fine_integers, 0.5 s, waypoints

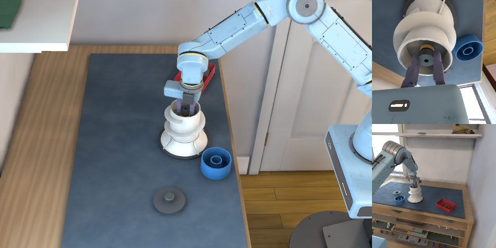R 642 -68 150, 0 0 -100, -96 27 0, 27. Base. Camera 732 1052 1158, -5 -72 -69, -100 4 4
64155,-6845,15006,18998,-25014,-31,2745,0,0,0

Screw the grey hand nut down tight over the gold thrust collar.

65172,-5978,14794,3302,-31254,-22,0,-16,-1,-1
